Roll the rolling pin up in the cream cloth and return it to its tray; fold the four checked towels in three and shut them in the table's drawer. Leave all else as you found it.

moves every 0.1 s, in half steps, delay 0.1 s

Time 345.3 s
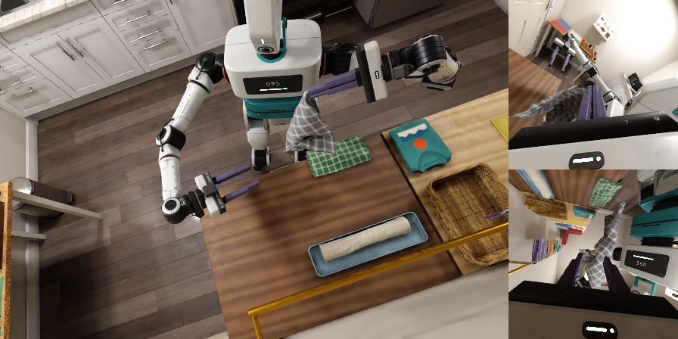C569 R472703314586521546453500588051e394709352 L514654352406534494468421552002e617688385

L501498492528488503500
L501500492528488503500
L500500494530488504500
L500500494531488502500
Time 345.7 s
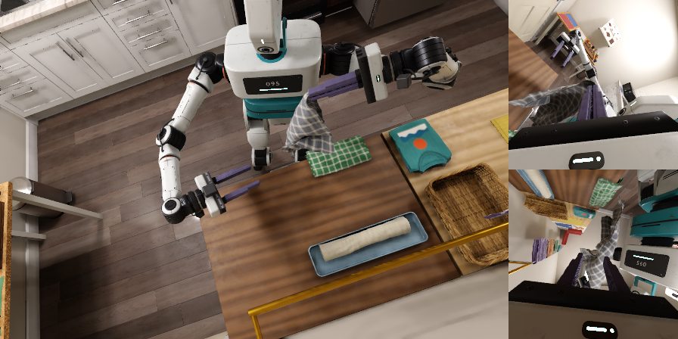C569 R472703314586521546453500588051e394709352 L514653350406533493467411531002e617688385

L501500492531486502500
L501500492531486502500
L500500494530488504500e503494510
L500500494528488503500
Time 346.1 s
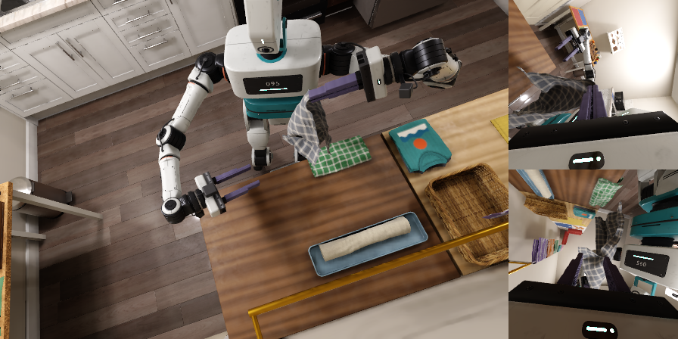C569 R472703314586521546453500588051e394709352 L514653349406533492467406506002e617687386

L500498494528488503500
L501500492531488502500
L501500492531488502500
L501500492531488502500
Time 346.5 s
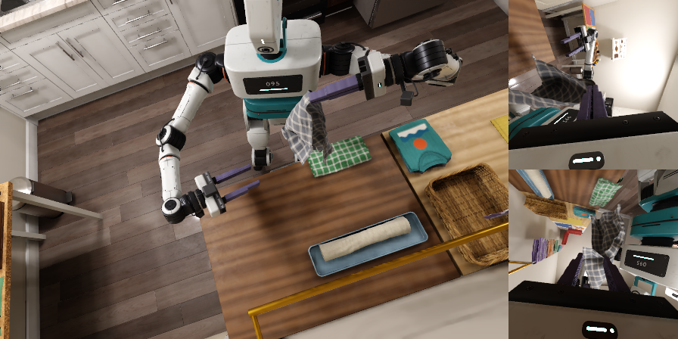C569 R472703314586521546453500588051e394709352 L515653347406533491469407482002e617686387

L500500494528486503500
L500500494528486503500
L502500494530488504500
L501500492530488504500
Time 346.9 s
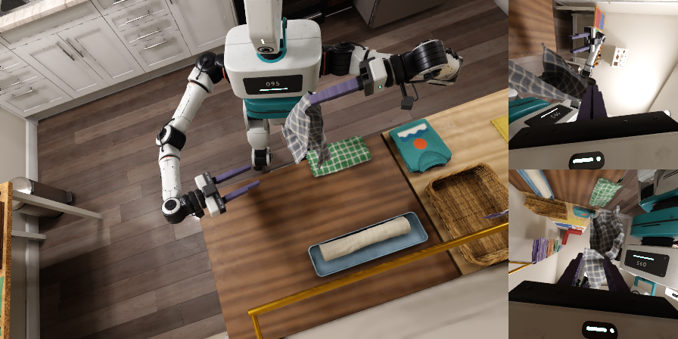C569 R472703314586521546453500588051e394709352 L515653346406532489475413458002e618686387

L501500492529488502500e501492504
L501500492529488502500e501492504
L500500494530488504500e501494504
L501500492530488504500
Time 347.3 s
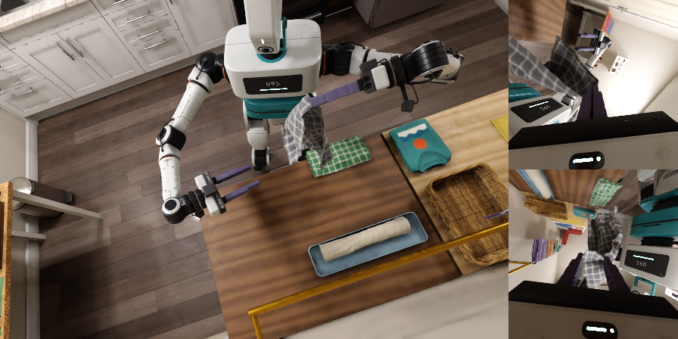C569 R472703314586521546453500588051e394709352 L515653344406533488481424438002e618684388

L503500492531488502500
L500500494529488502500
L500500494528488503500
L500500494528488503500
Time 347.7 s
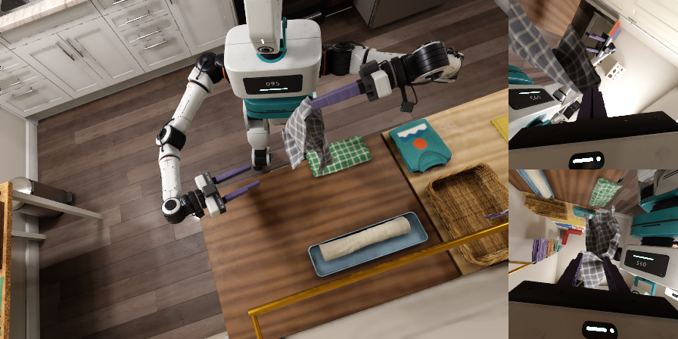C569 R472703314586521546453500588051e394709352 L515653342407534487489440421002e617683388

L501500496518492502500
hold
hold
hold
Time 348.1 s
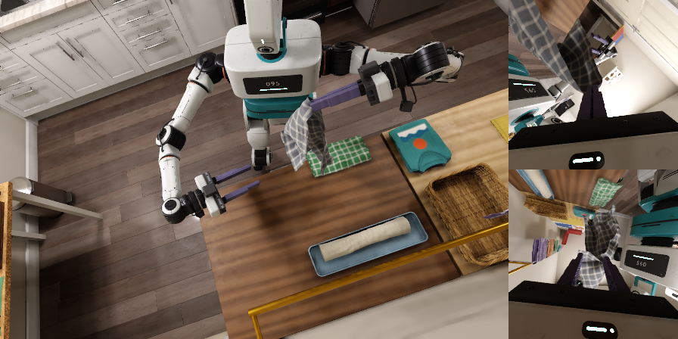C569 R472703314586521546453500588051e394709352 L515653342407534486493446416002e617683388

hold
hold
hold
hold
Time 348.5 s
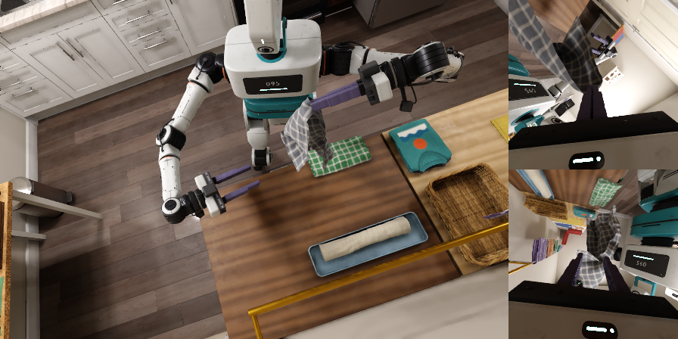C569 R472703314586521546453500588051e394709352 L515653342407534486493446416002e617683388

hold
hold
hold
hold
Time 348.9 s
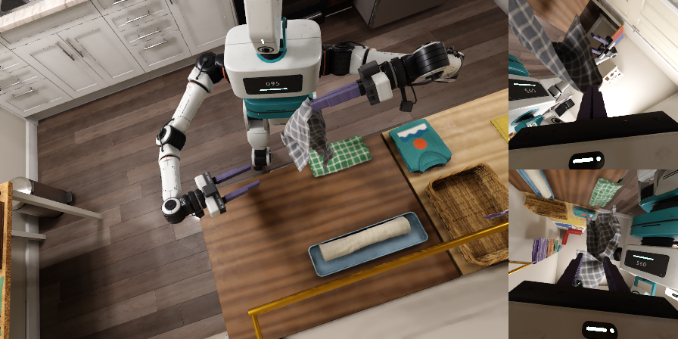C569 R472703314586521546453500588051e394709352 L515653342407534486493446416002e617683388

hold
hold
hold
hold
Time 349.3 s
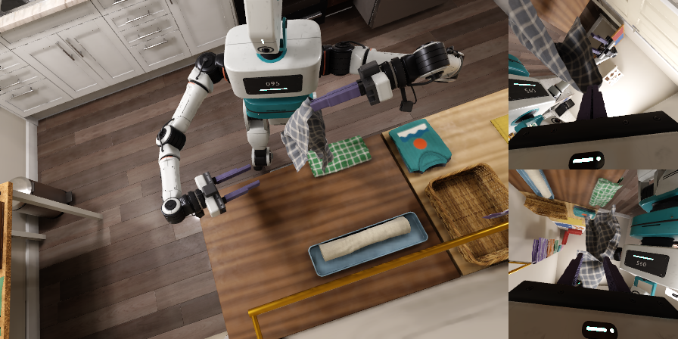C569 R472703314586521546453500588051e394709352 L515653342407534486493446416002e617683388

hold
hold
hold
hold
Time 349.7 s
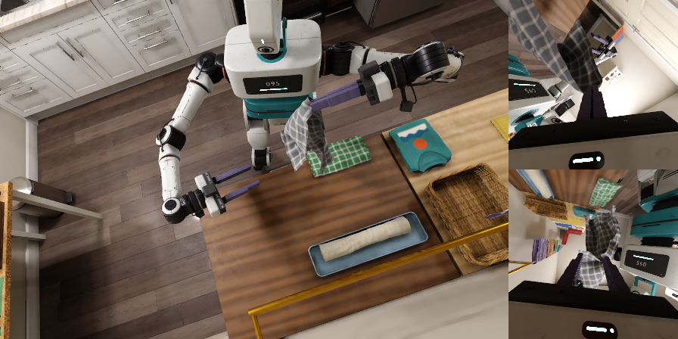C569 R472703314586521546453500588051e394709352 L515653342407534486493446416002e617683388

hold
hold
hold
hold
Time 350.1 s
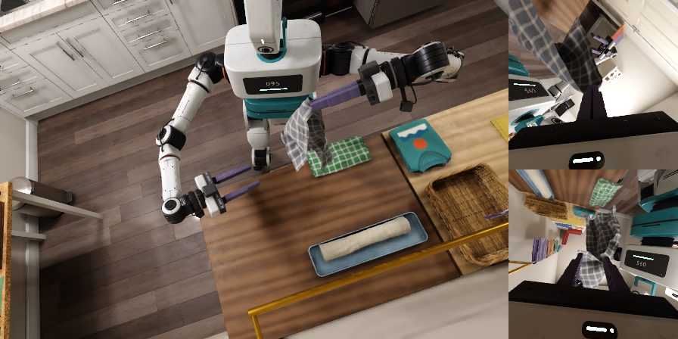C569 R472703314586521546453500588051e394709352 L515653342407534486493446416002e617683388

hold
hold
hold
hold
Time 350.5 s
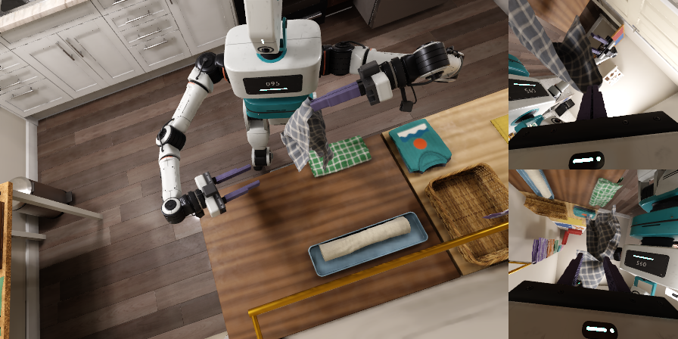C569 R472703314586521546453500588051e394709352 L515653342407534486493446416002e617683388

hold
R497500501 L501502492513490494500
R495500502500502500500 L501504484524482487500
R495500502500504500500 L501504484527480482500
R496502501500504500500 L501506484527478482500e482460492
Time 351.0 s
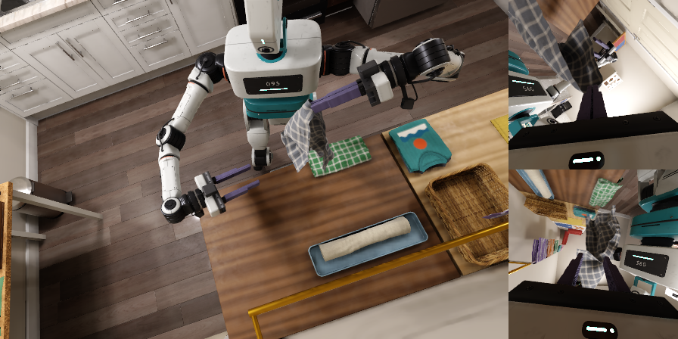C569 R471703314586521545453500589051e392710353 L515654340411542483497456410002e615678385

R497500501500504500500 L503506484527478484500
R495500502500504500500 L505506487529478484500
R495500502500504500500 L505504487529478483500
R496502501500504500500 L503504486527478482500
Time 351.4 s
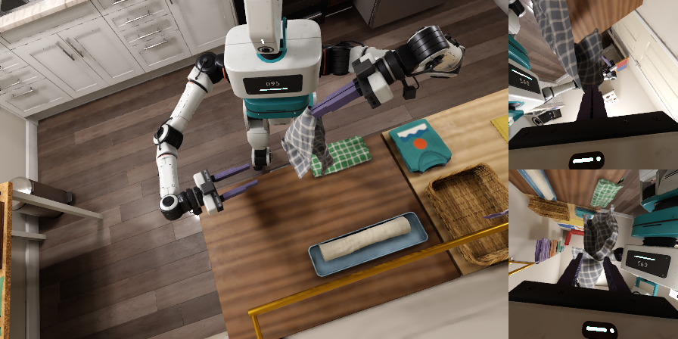C569 R470703315588521543456500590051e389711355 L516655337420556480508476403002e610670383

R495502502500504500500 L504506489527478484500
R495502502500504500500 L506506489527478484500
R497500503500504500500 L505504491527480484500
R497500501500504500500 L503504491527480484500e465460492
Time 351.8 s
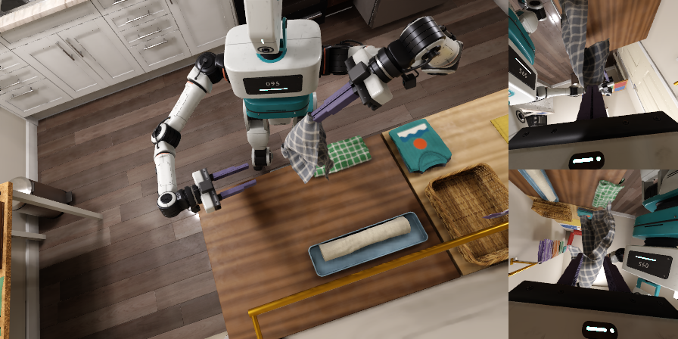C569 R469703315589521540459500591051e387712357 L517656334431570481522494403002e603662380

R497502501500504500500 L505506491527478484500
R495502502500504500500 L506504494526478486500
R495502502500504500500 L505502491524474491500
R495502502 L501500490520472498500
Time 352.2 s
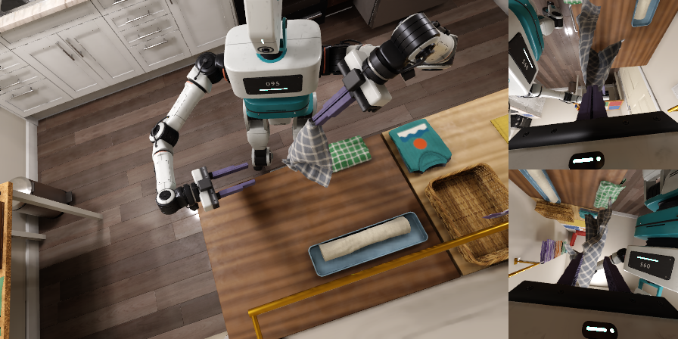C569 R468704316590521537462500592051e384713359 L518657332442580485538510408002e596655378

R497502503500502500500 L501502490519470500500
R497502503500504500500 L503502491518470502500
R497502503500504500500e493514508 L503502492518470502500
R497502503500504500500e496516507 L501500492516468501500
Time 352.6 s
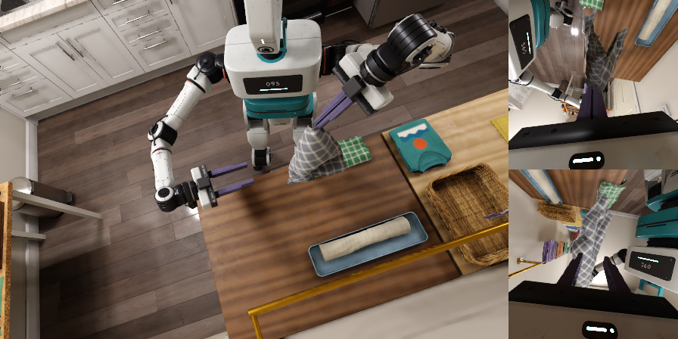C569 R468704316591521535464500593051e382714360 L519658330446582485557523421002e595653379

R497504503500504500500 L501500492516468501500
R495502502 L503500492518470502500e493486508
R495504502500502500500 L503502492518470502500
R497502503500504500500 L503502492516472501500
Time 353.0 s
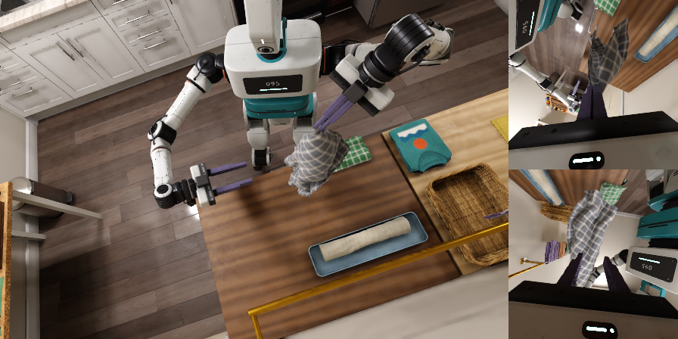C569 R467705317592521533467500594051e381716362 L519658329448584484573533440002e593651380

L501500496510482501500
hold
R500500500
hold
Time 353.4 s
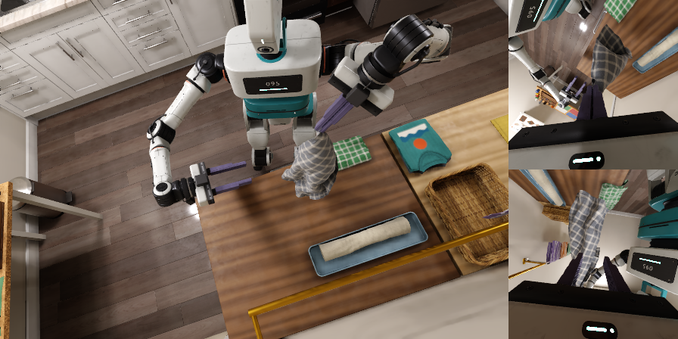C569 R466705317593521531468500595051e380716363 L519658328449585483579537451002e592650380

hold
hold
hold
R499502502 L501502496508486501500
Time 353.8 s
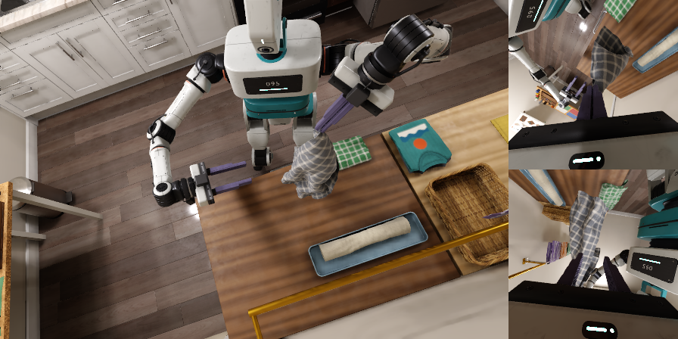C569 R466705317593521531468500595051e380716363 L519658328449585483579537451002e592650380

R497502503500502500500 L502502494515474501500
R495504502500504500500 L502500494517470500500
R495504502500504500500 L502500494519468500500
R497502501501504498500 L502502494518468502500
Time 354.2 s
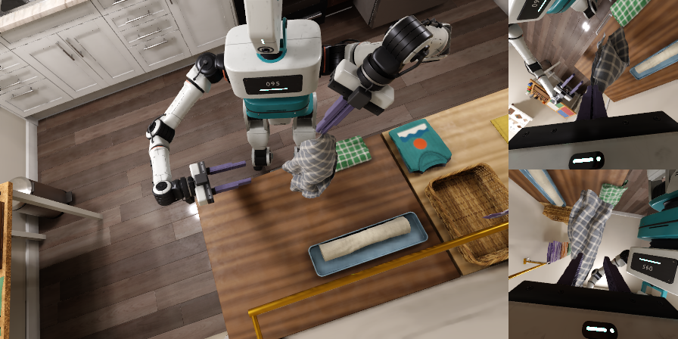C569 R466706318593522529470500595051e378717364 L520658327452586483586542470002e590648380

R497502503501504498500 L504502493518470502500e490488505
R497502503500504500500 L504500495518470502500
R497502503500504500500 L501500496516470501500
R499502504500504500500 L502502494516470501500
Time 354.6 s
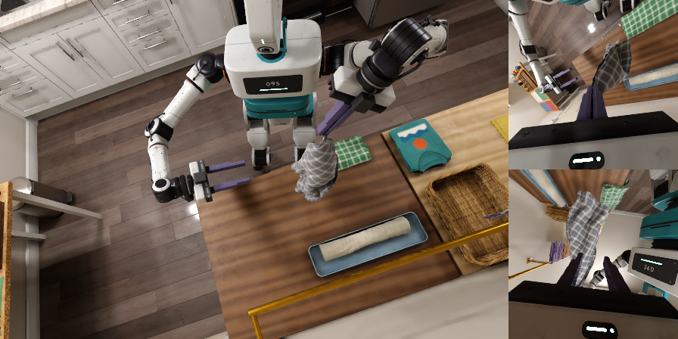C569 R465706318594521527473500596051e376718367 L521658326455588485589545497002e588646381

R497502503 L502500494516470503500
R497502503500504500500 L502500494515470505500
R497502503 L502500494515470505500
R497502503500502500500 L502498494515472505500
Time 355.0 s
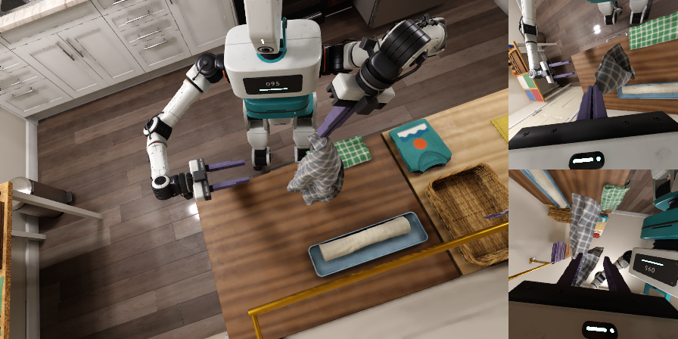C569 R465706319595521524476500597051e374718369 L521659324456588485586547522002e587646381

R497502503500504500500 L502500494513472505500e496492507
L501500496513470505500
R499500504500504500500 L501498496513470505500
R499502504 L502500494515470505500
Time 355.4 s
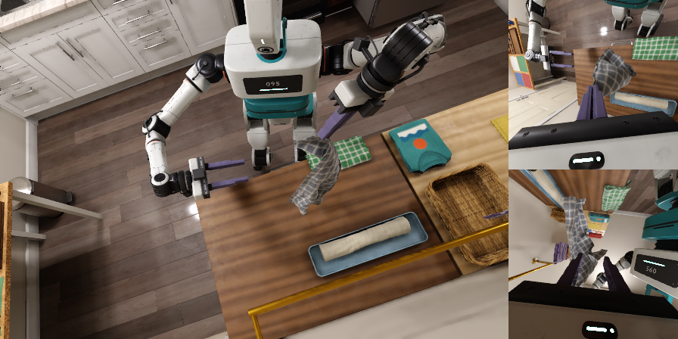C569 R464707320595521522478500598051e372719371 L521658323456588485576546545002e586644382

R497502503500504500500 L502500494515470505500
R497500503500504500500 L501500496515472505500e500504494
R497500503500504500500 L501500496515472505500
R497502503 L502500494515470505500
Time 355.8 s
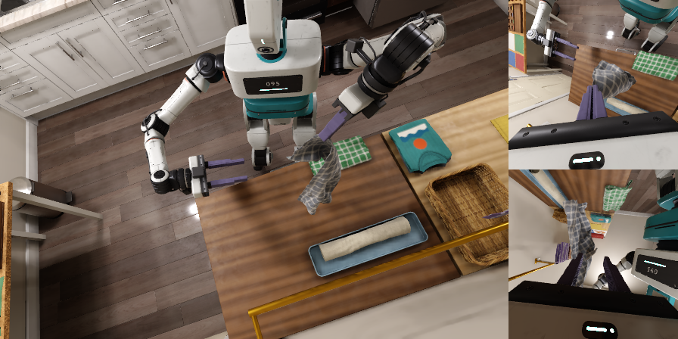C569 R463707321596521519481500598051e370719373 L522658322456588485562542566002e586644381

R499502504500502500500 L500500494515470505500
R499502504500504500500 L499500496513470505500
R499502504500504500500 L501500496513472505500
R497500503500504500500 L503500497515472505500
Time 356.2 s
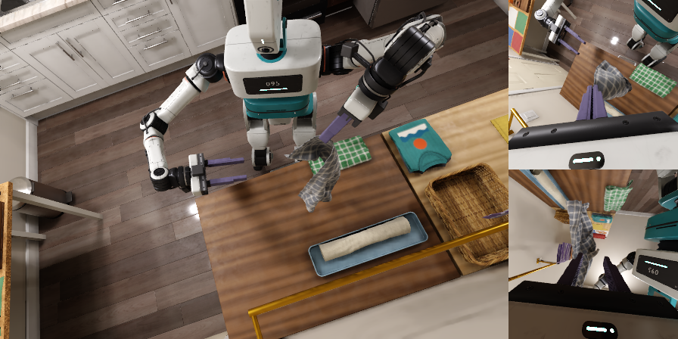C569 R463707321596521516483500599051e369719375 L522658321456588485544536582002e585644381

R497500501 L501500496513472505500e500504494
R499500502500502500500 L501500498508482503500
hold
hold
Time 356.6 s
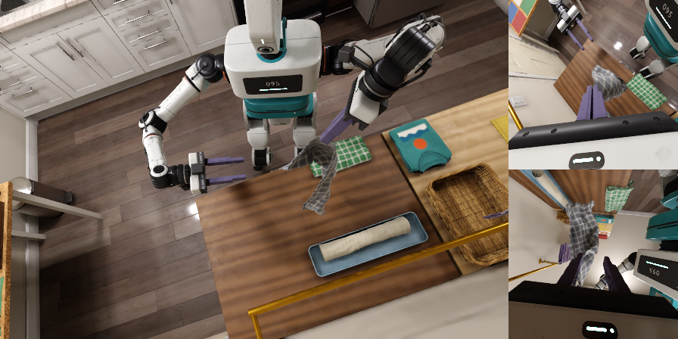C569 R463707322597521514485500599051e368719376 L522658320456588485529531591002e585644381

hold
hold
hold
hold
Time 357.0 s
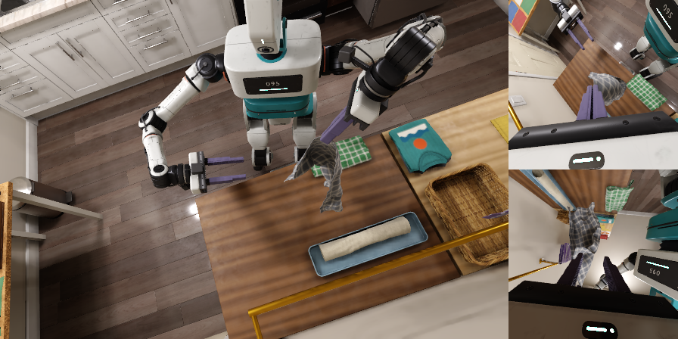C569 R463707322597521514485500599051e368719376 L522658320456588485529531591002e585644381

hold
R498498499
hold
R500500500
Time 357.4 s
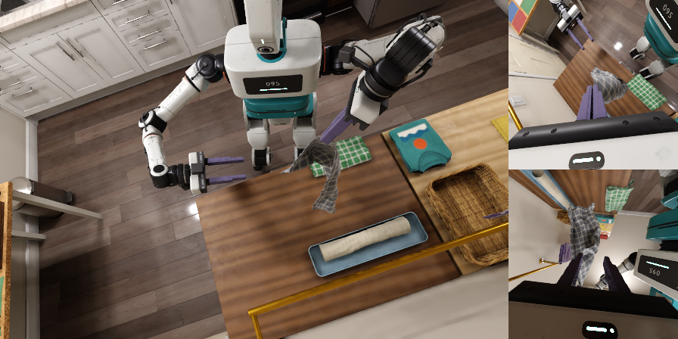C569 R463707322597521514485500599051e368719376 L522658320456588485530531590002e585644381

hold
hold
hold
hold
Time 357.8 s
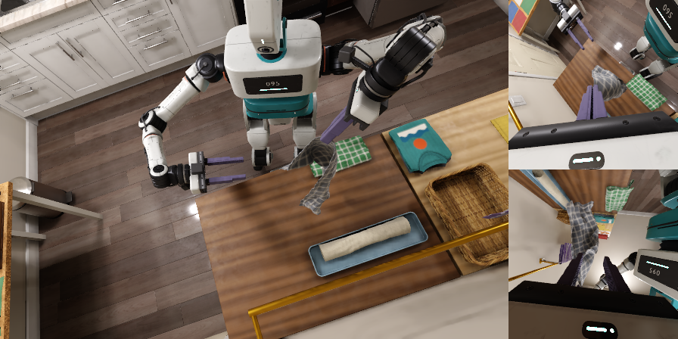C569 R463707322597521514485500599051e368719376 L522658320456588485530531590002e585644381

hold
hold
hold
hold
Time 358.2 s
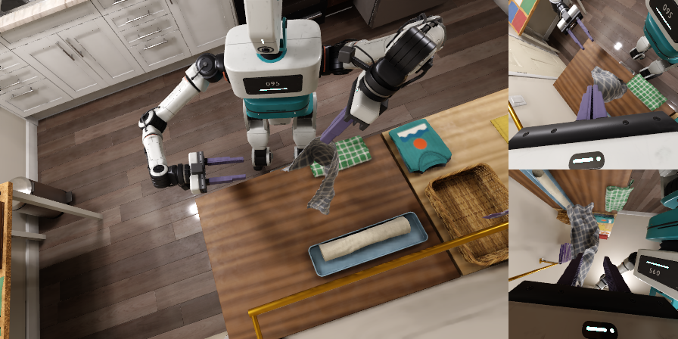C569 R463707322597521514485500599051e368719376 L522658320456588485530531590002e585644381

hold
hold
hold
hold
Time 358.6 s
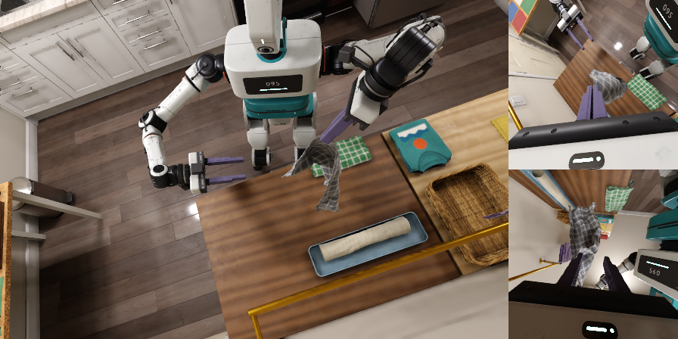C569 R463707322597521514485500599051e368719376 L522658320456588485530531590002e585644381

hold
hold
hold
hold
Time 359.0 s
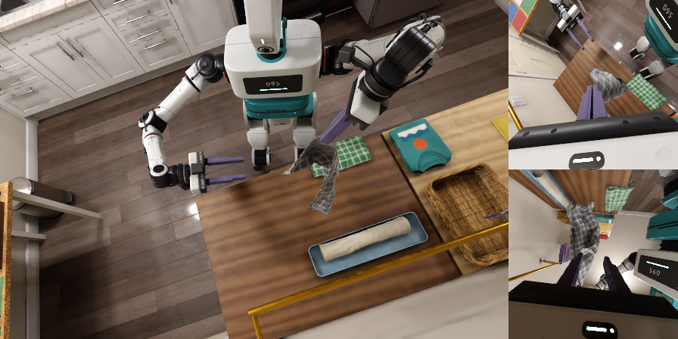C569 R463707322597521514485500599051e368719376 L522658320456588485530531590002e585644381

hold
hold
hold
hold
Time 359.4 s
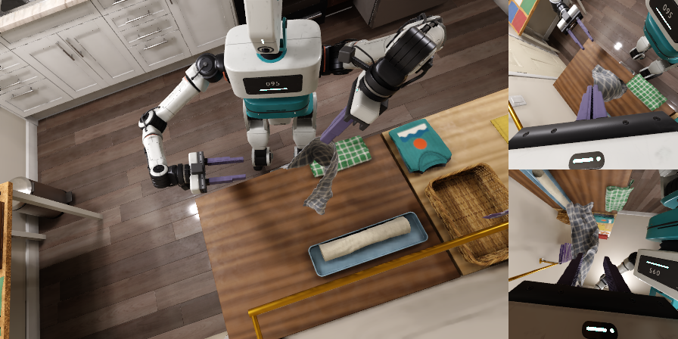C569 R463707322597521514485500599051e368719376 L522658320456588485530531590002e585644381

hold
hold
hold
hold
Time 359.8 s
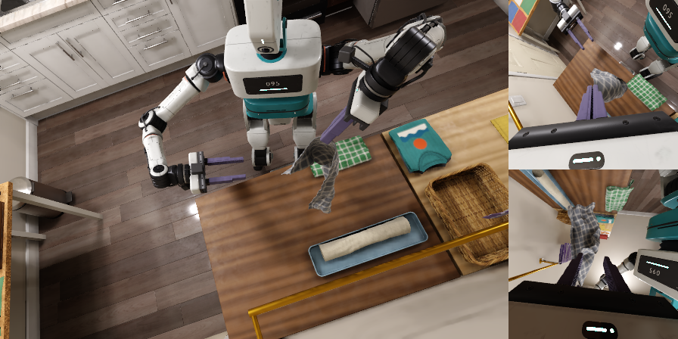C569 R463707322597521514485500599051e368719376 L522658320456588485530531590002e585644381

hold
hold
hold
hold
